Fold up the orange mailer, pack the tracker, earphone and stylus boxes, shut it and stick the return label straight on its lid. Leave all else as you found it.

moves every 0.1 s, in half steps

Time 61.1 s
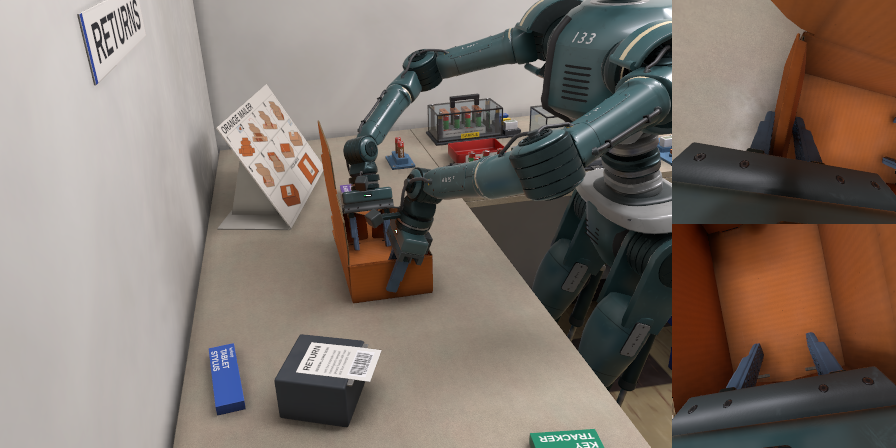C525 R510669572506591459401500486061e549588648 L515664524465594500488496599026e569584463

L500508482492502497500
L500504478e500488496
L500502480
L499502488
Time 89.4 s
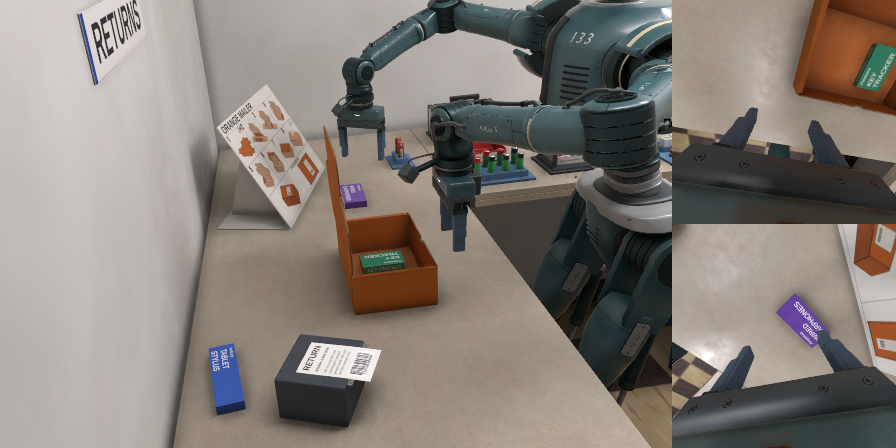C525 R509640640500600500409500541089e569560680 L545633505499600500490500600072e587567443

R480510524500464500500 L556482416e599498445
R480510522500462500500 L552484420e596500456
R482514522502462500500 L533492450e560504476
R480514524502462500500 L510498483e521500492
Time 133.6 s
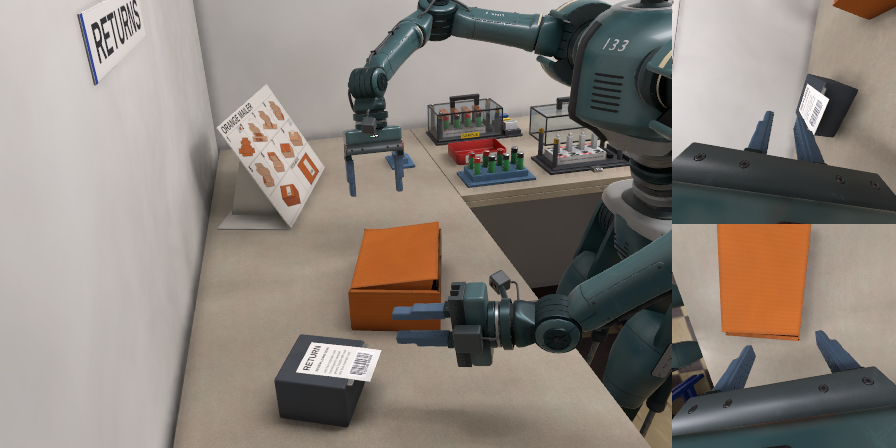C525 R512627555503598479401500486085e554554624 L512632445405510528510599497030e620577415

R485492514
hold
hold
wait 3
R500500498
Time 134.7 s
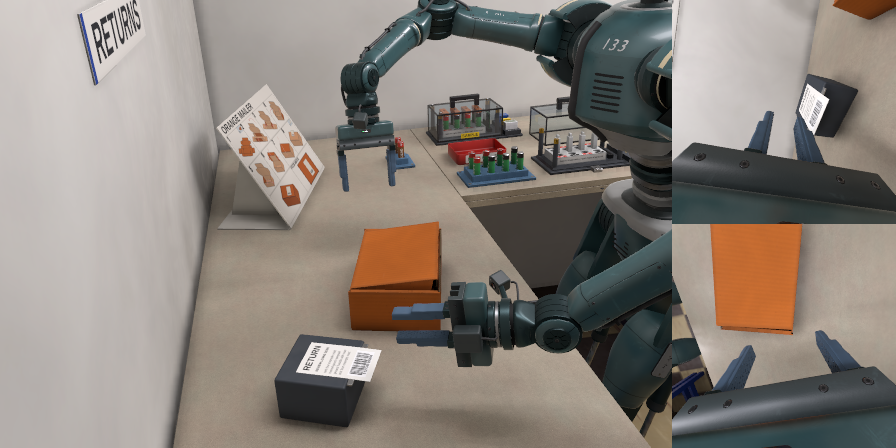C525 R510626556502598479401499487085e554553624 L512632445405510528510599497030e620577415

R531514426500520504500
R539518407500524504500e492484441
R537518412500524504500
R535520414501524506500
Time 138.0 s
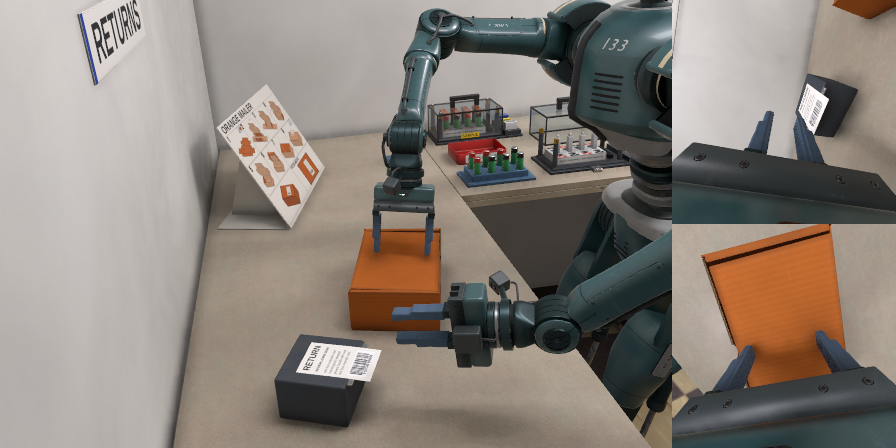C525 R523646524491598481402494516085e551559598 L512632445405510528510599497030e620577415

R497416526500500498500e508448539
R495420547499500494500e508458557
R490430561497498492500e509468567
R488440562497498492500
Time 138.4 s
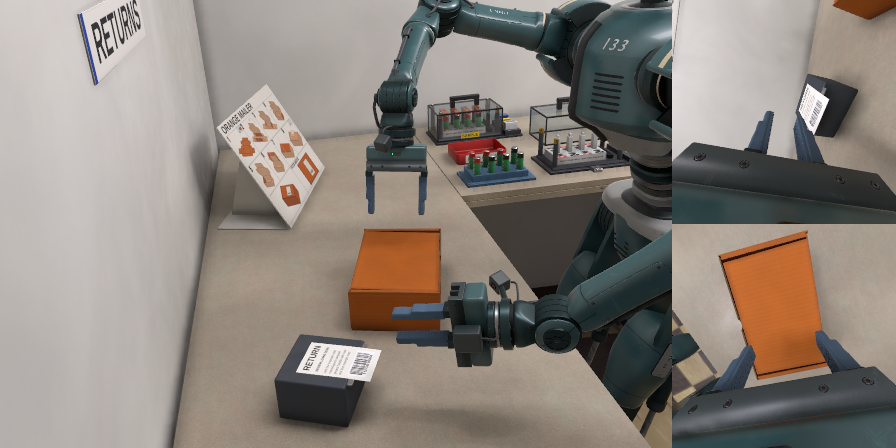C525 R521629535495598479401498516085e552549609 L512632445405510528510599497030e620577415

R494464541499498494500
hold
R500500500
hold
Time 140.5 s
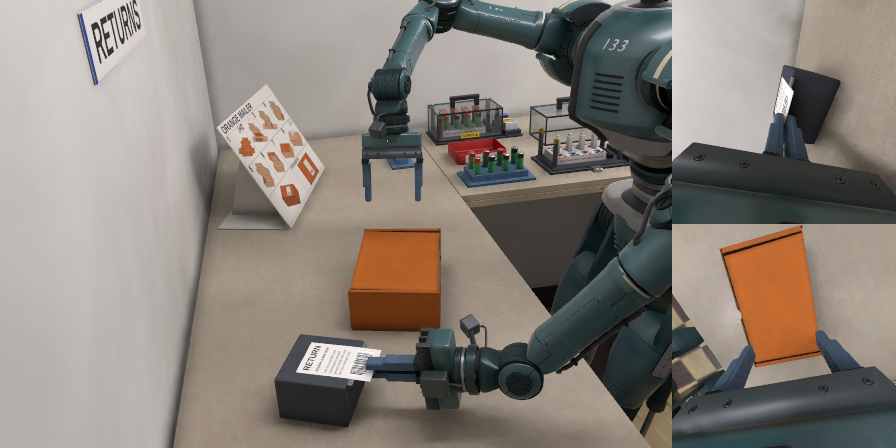C525 R521626538497598479401500515085e553548614 L501650445405510530510600497002e603588424

hold
hold
L500508500
hold
hold
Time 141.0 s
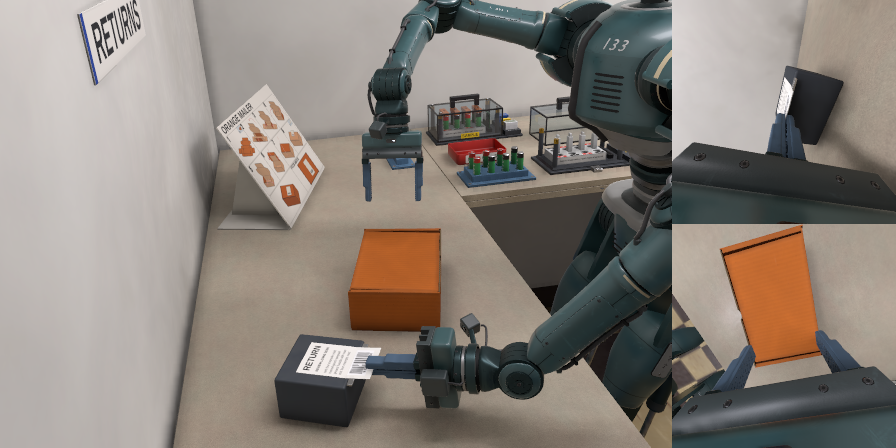C525 R521626538497598479401500515085e553548614 L501649445405509530508600498000e603588424

L500466500
L500426504
L511410527
L526428554500498498500
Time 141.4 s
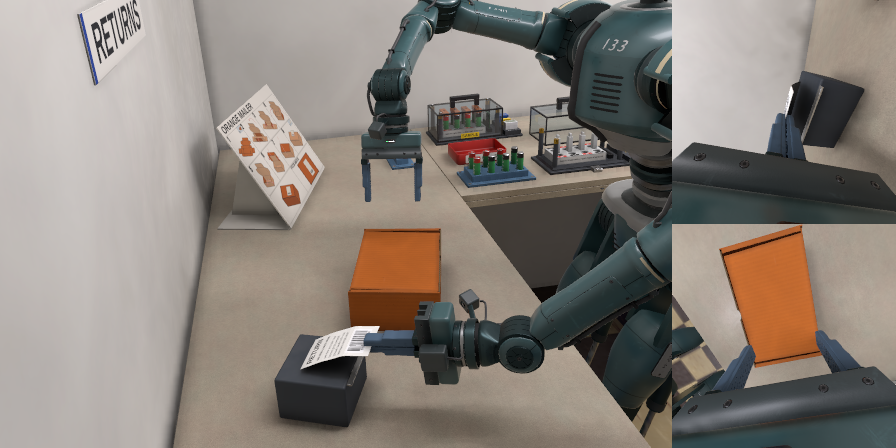C525 R521626538497598479401500515085e553548614 L501637447405510530510599497000e609582419

L528446576500498500500
L531460587500498500500e517488492
L534470591e502488498
L536472593500498502500
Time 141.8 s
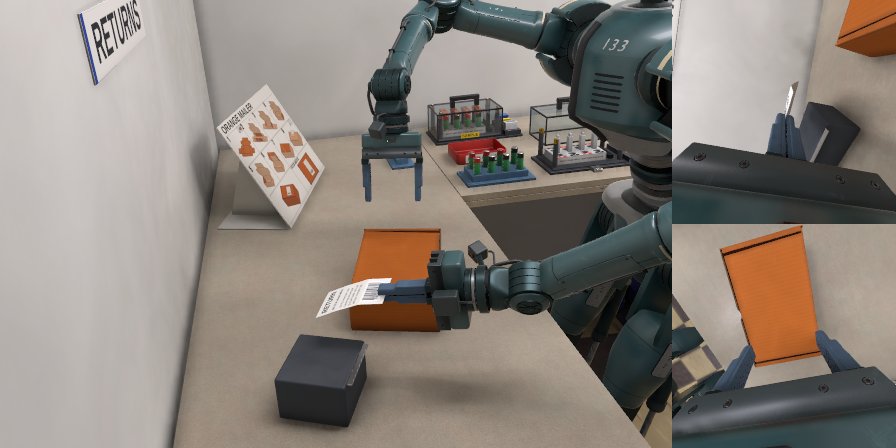C525 R520626538497598479401500515085e553548614 L508628464404511527510599497000e614578417

L536482595500496502500
L536490595
L534498595498498500500
L534506595500496500500e448518525
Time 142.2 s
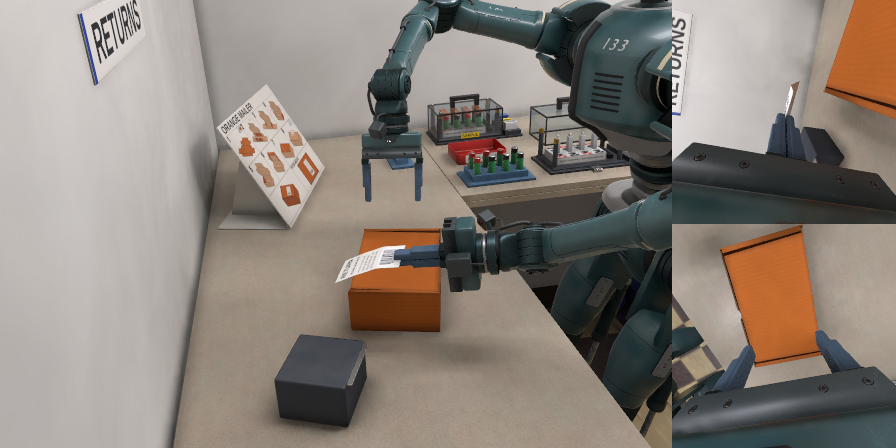C525 R521626538497598479401500515085e553548614 L516625484404510525510599497000e608580420

L536516593500496500500e441528534
L536522591e440536542
L533526589500498500500e443546548
L534528591500496502500e442556558
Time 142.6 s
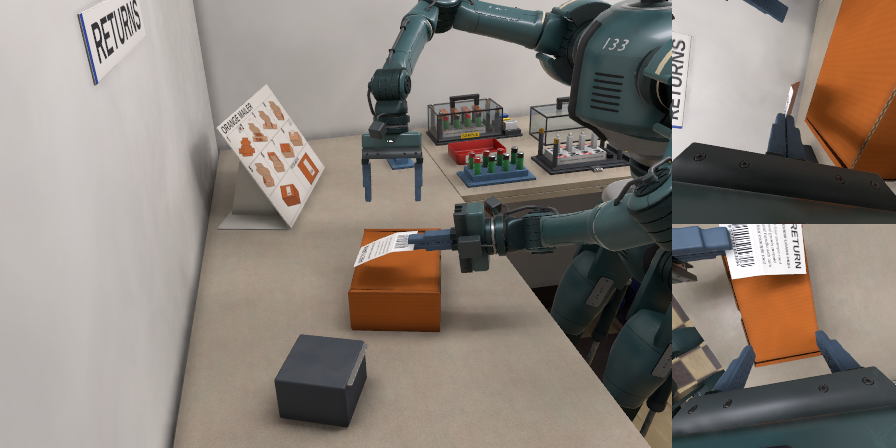C525 R521626538497598479401500515085e553548614 L524630504403511522511599498000e596588428

L535530589500496502500e447560566
L533528585500496500500e453556567
L520518552
hold
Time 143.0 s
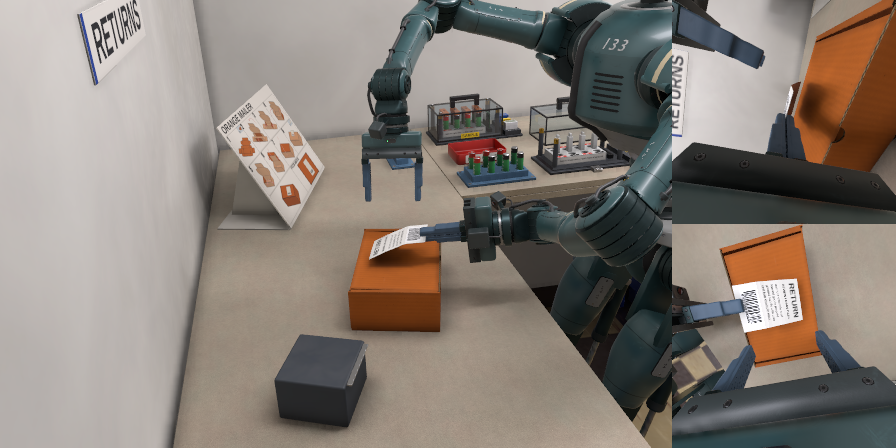C525 R520626538497598479401500515085e553548614 L530635520402511519510599498000e586599441

hold
L500500498
hold
hold
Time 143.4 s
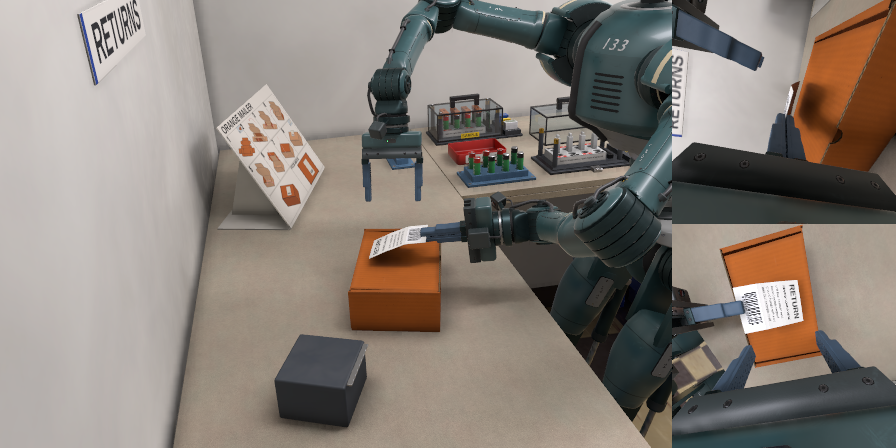C525 R521626538497598479401500515085e553548614 L531635520402511519510599498000e586599441

R491510489500500500460
R480518478500500500460
R477522472500500500460
R477522474500500500460 L498502500
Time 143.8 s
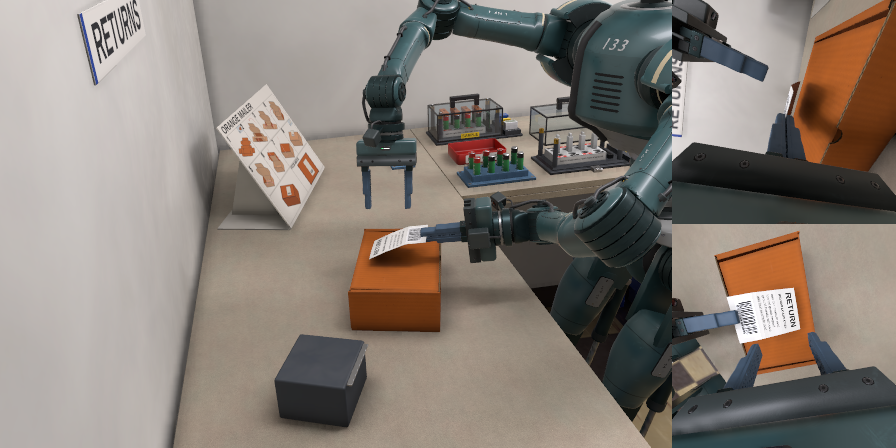C525 R517629535497598479401500515061e552551609 L531635520402511519510599498000e586599441

R477524476500500500460 L492508505500494500500
R479526476500500500460 L489518507500490500500
R482530478500500502460 L493526507
R486534481500500502466 L502528502
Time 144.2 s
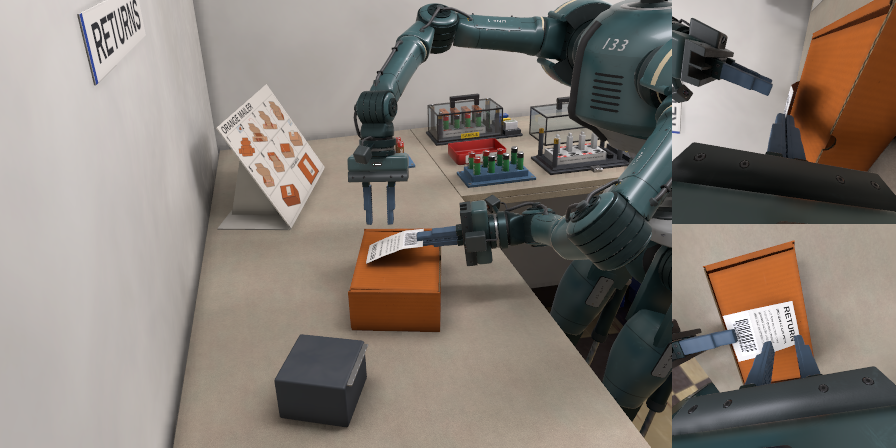C525 R513635529497598479401500515025e551557602 L529639521402511515511599499000e585602444

R490536485e497522474 L508526499
R495538488e498520476 L506526499
R497540490 L504516500
R497540492 L502506500
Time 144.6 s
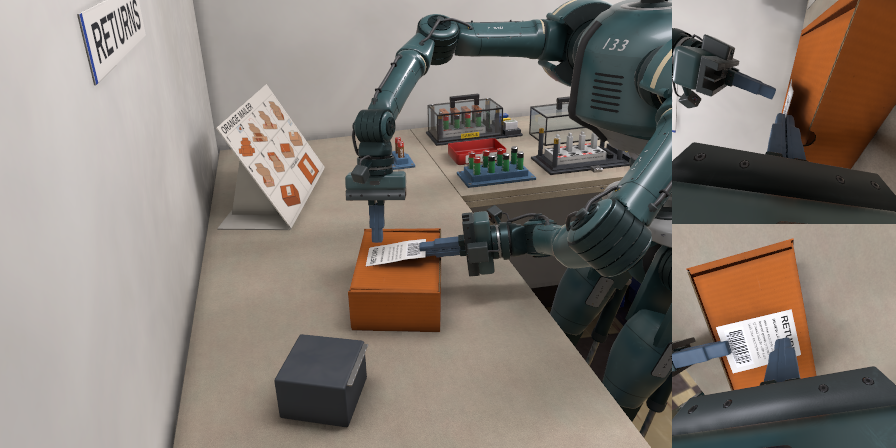C525 R511643527497598480401500515000e550562598 L530644521402510515510599499000e586605445

R500538496
R500530498
R500518500
hold
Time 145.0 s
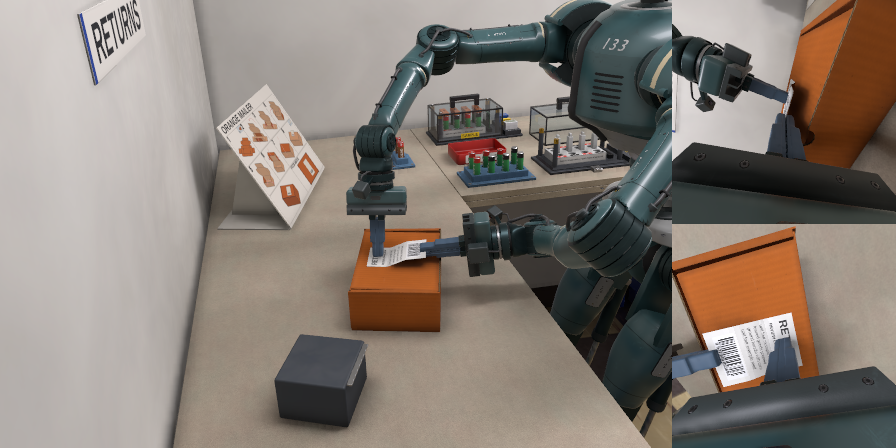C525 R511649526497598479401500515000e550566596 L530644521402511515510599499000e586605445

hold
R500506500 L500496500500500500515
R500508500 L500492500
hold
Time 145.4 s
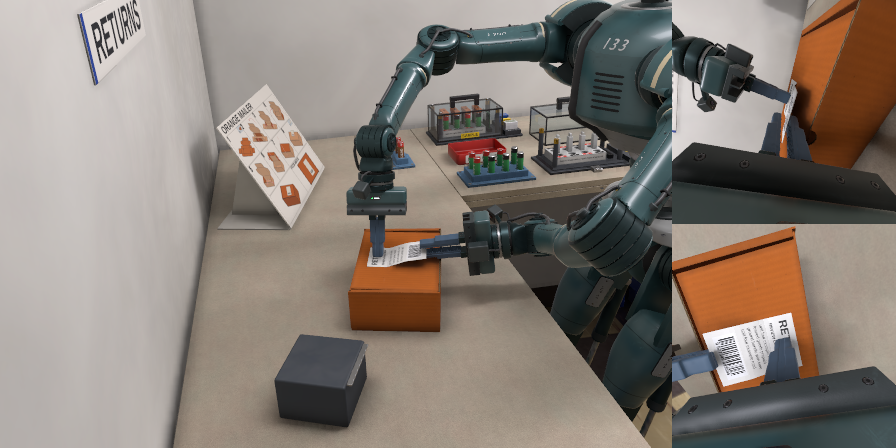C525 R511649526496598479401500515000e550566596 L530643521402511515510599499015e586604445

hold
hold
R500506500500500498533 L506500497
R504490500 L542500494e509504493
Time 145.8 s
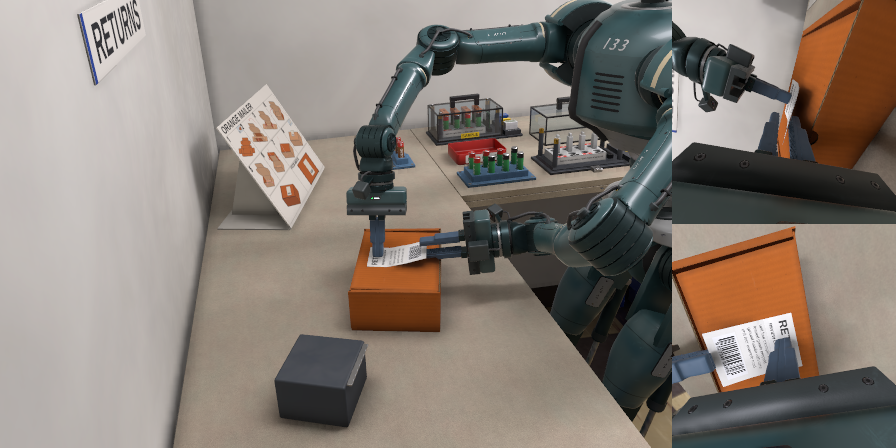C525 R512649526497598479401500515001e550567596 L530643521402510515510599499015e586604445

R510472499 L577496484500500500515e522508482
R526466495 L563480453e535484454
R542476494 L524464423e545454431
R548488493 L497458410e552434422
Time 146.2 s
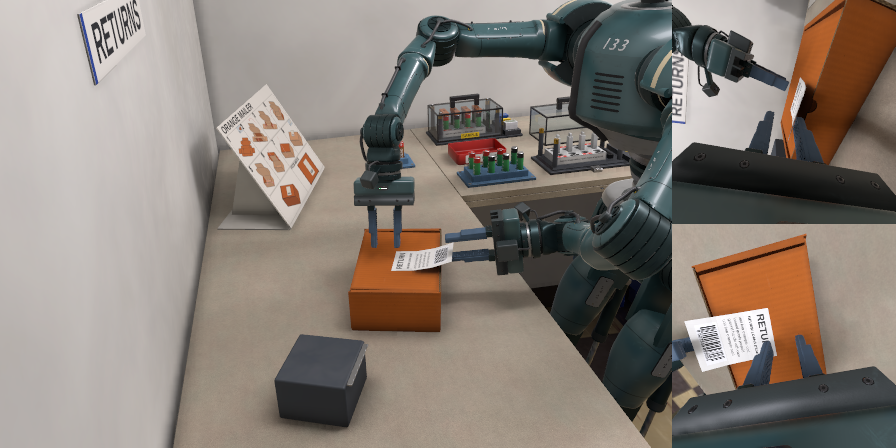C525 R517644525497598479401500515033e550561599 L541639512402511515510599498030e593601436

R550498493 L490462407e563432425
R542508494 L486466409e568434435
R532522495 L480468408500498500500e582446441
R518532496500500498500 L478470406e591454450
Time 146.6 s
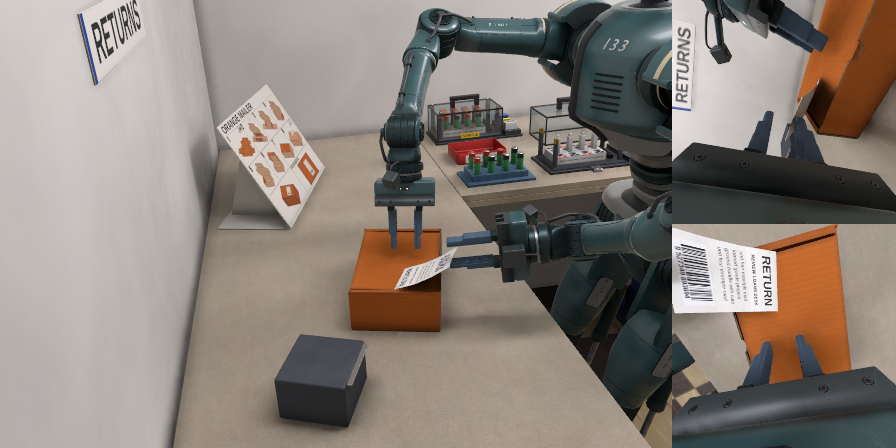C525 R525646524497598479401500516033e550559599 L538631492402511515510599498030e608587421

R508538499 L481474412
R500526500500500502500 L486484445
R498510500501502508500 L494494481
R498508500501502510500e503484490
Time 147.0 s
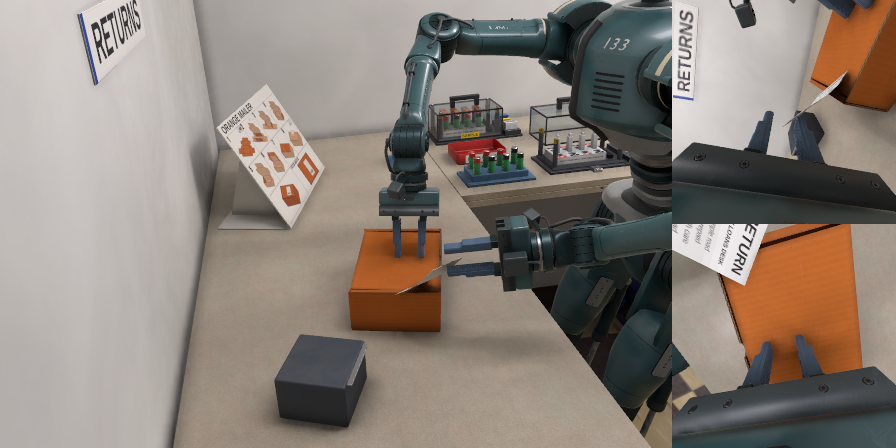C525 R526650524495598479401498516033e550560598 L536627480402510515510599498030e619581416

R500508500501502510500e503484488
Re503488490
hold
hold
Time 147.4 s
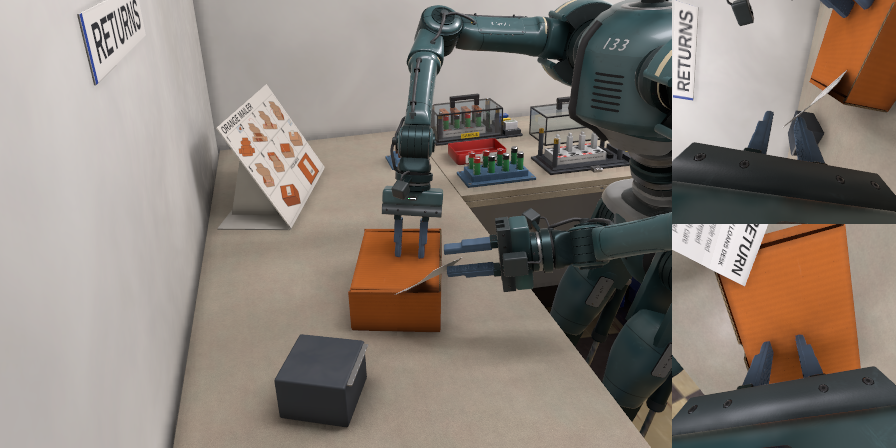C525 R526650524490597480402494517033e551557596 L536627480402510514510599498030e619581416

hold
hold
hold
L498502500
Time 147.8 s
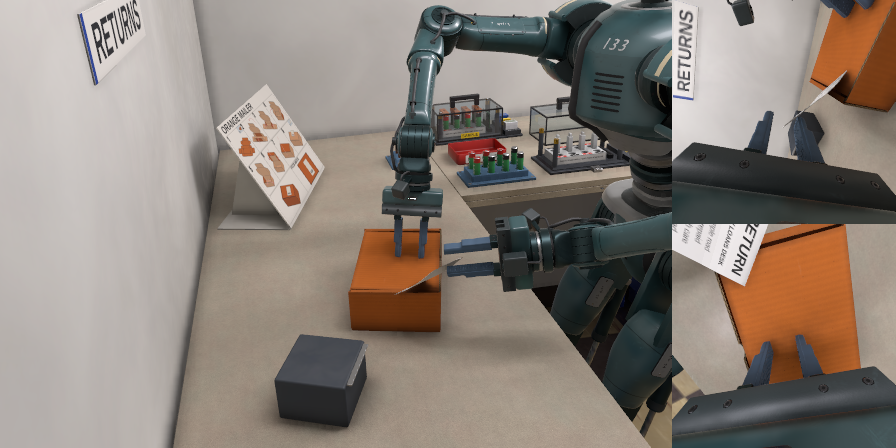C525 R526650524490597480402494517033e551557596 L536627480402510514510599498030e619581416

L496502500
hold
hold
hold
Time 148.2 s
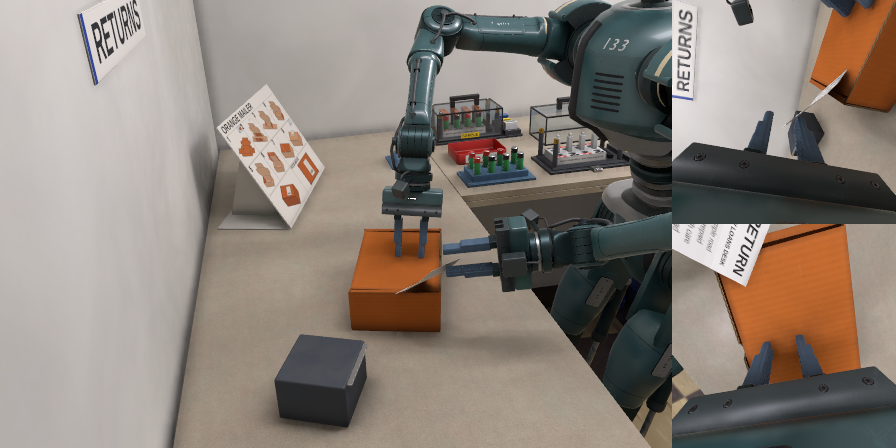C525 R526650524490597480402494517033e551557596 L535628480402510514510599498030e619581416

R500470502500500496540
R501430508499498492540
R505410526499498492540
R513418545499498494539
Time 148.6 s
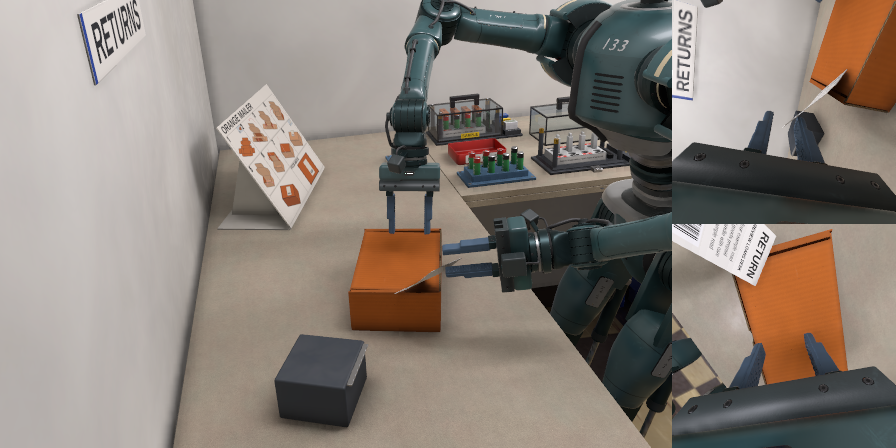C525 R527636527495598480401499516060e551552602 L535628480402510514510599498030e619581416

R514428561e515450569
R515436569500500498500e520454572
R518440573e524460574
R517444569e528466572
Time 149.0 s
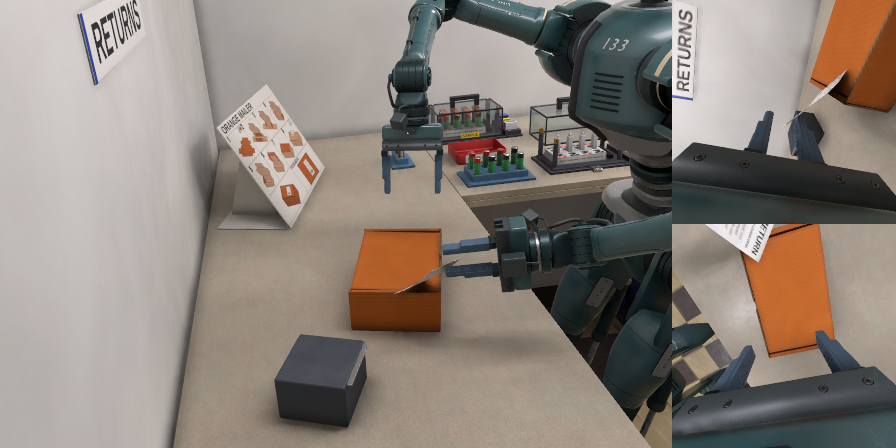C525 R531622542496598479401500516085e556542618 L535628480402510514510599498030e619581416

R513466543e519480544
Re506494515
L500500498
hold
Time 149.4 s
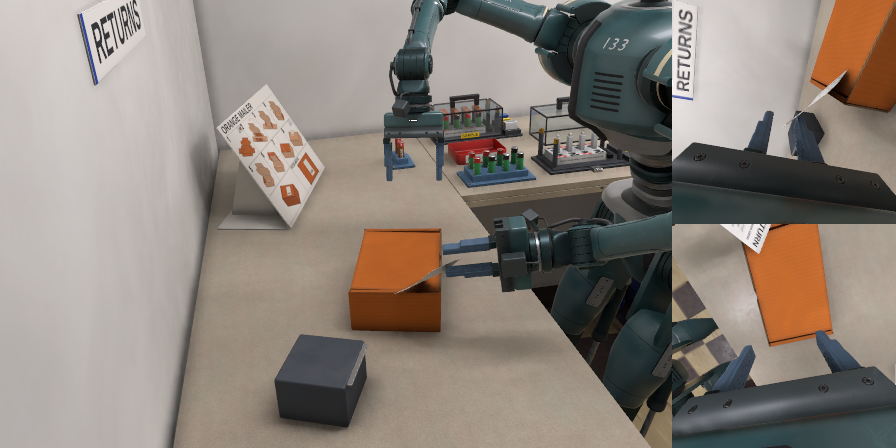C525 R532619545497598479401500516085e558540624 L535628480402510514510599498030e619581416

hold
hold
L500506500500502500500
R500500500 L498512500500506498500
L498514502498510496500
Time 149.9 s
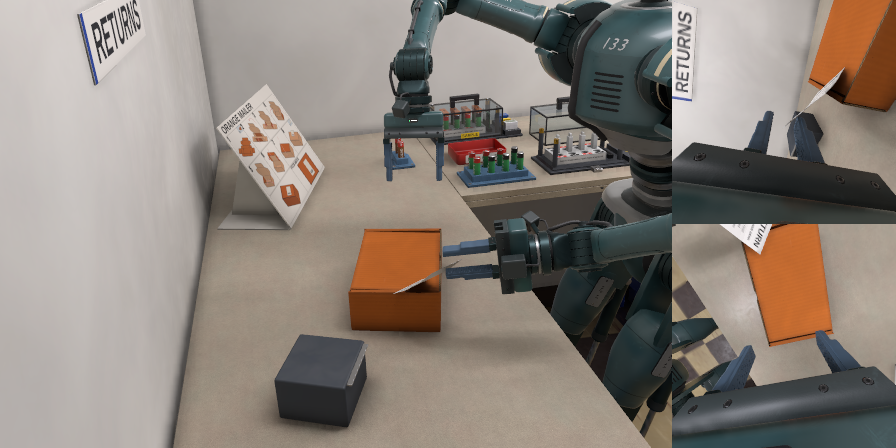C525 R532619546497598479401500516085e558540624 L535629480402511516511599498030e619581416

L498514502496512496500
L498514502496516496500
L496512502495518494500
L496512502495520492500
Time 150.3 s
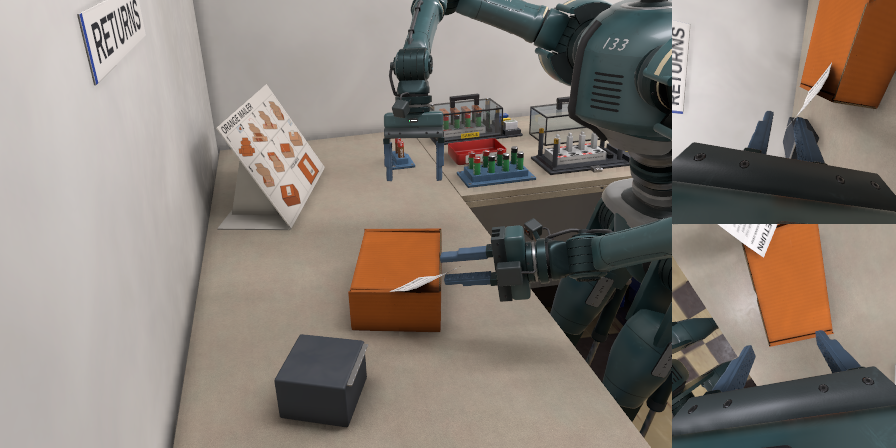C525 R532619546497598479401500516085e558540624 L534632481405515527513599493030e621580415

L496512502495522492500
L498510502495522494500
L498508502493522495500
L498508502493522493500
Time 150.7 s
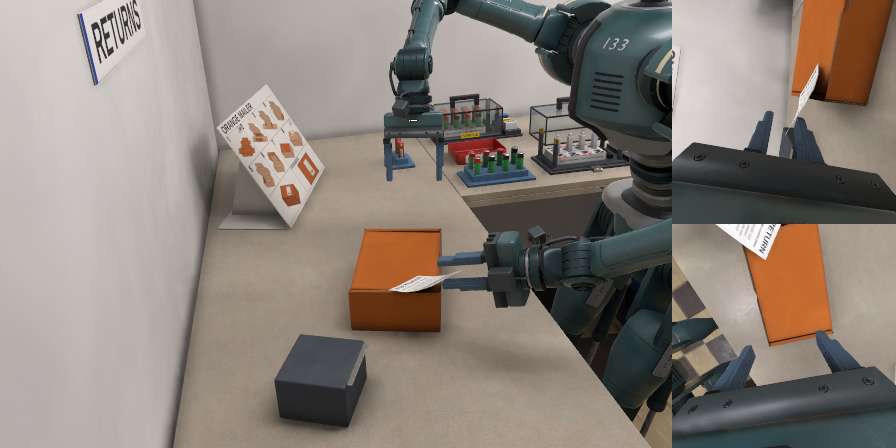C525 R532619546497598479401500516085e558540624 L534634481411520541516598487030e624578414

L498508500495520492500
L498506500495518494500
L498504500496514496500
L498504500496510496500
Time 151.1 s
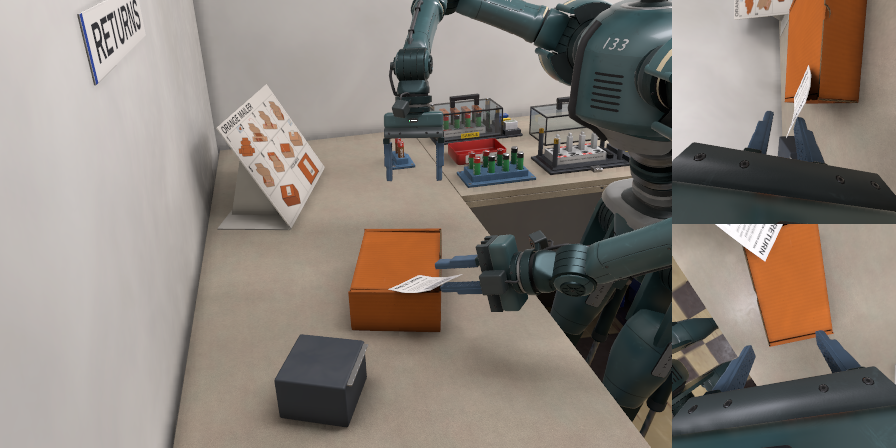C525 R532619546497598479401500516085e558540624 L533635482418525552518597481030e625577414

L500504500498506498500
hold
L500500500
hold
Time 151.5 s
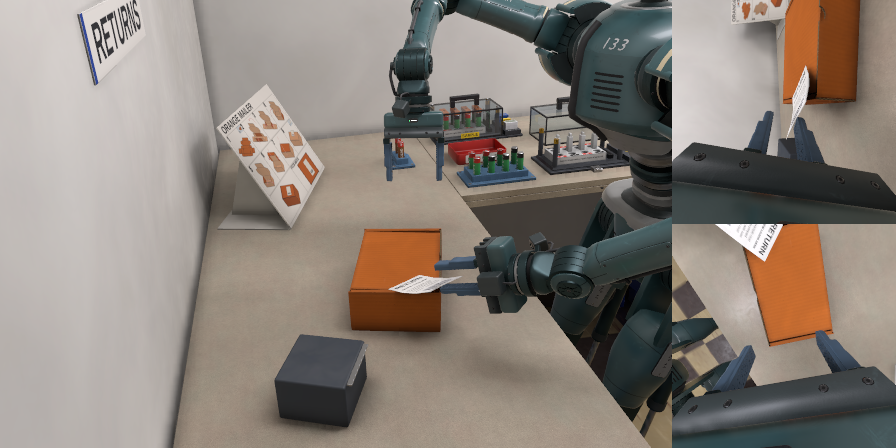C525 R532619546497598479401500516085e558540624 L533635482420527554518596479030e625577414

hold
hold
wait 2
L500500502
hold
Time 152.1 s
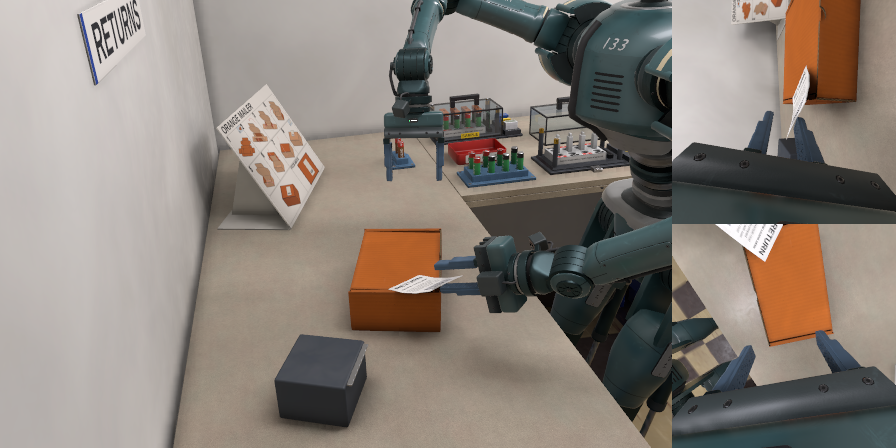C525 R532619546497598479401500516085e558540624 L533635482420526554518596479030e625577414

hold
hold
L500500500500500500470
hold
hold
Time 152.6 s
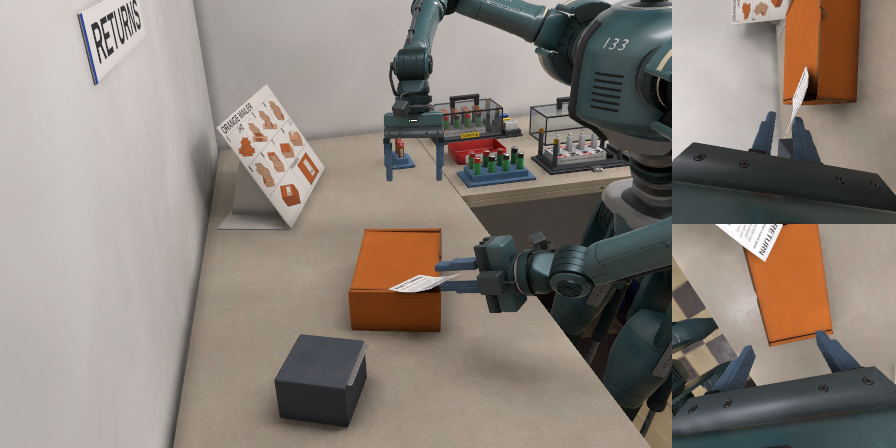C525 R532619546497598479401500516085e558540624 L533635482420526554518596479020e625577414

hold
hold
hold
hold
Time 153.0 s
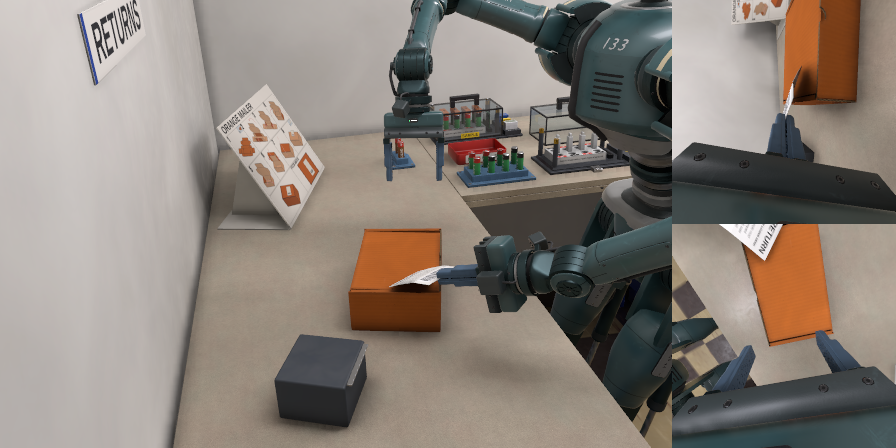C525 R532619546497598479401500516085e558540624 L533635482420526554518596479000e625577414

hold
hold
hold
R494504497 L501482510502490502500
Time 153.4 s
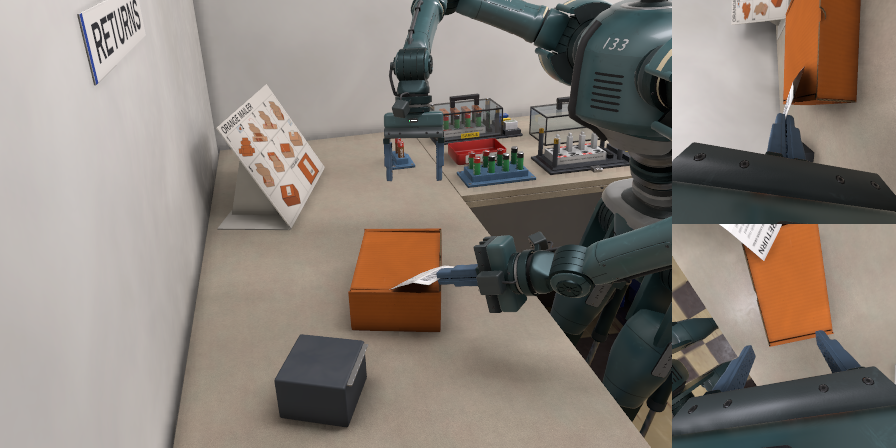C525 R532619546497598479401500516085e558540624 L533635482420526554518596479000e625577414

R489508493 L500466520505480506500
R487510491 L497470532503474508500
R485510492 L494484543503472506500
R485510492 L491496551503470506500e422520522
